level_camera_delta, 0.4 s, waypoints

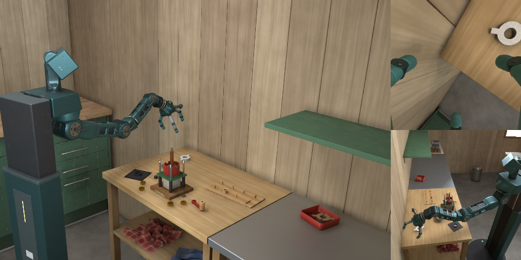R -109 751 2247, 35 91 20, -66 39 -64, 122, tips 0 -69 152, 60 35 152, -60 35 153. Base. Camera 1766, 1 33 95, 100 -2 0

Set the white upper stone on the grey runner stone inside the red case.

R498500502500500500499t500500500i501501500m499500499 B500500473
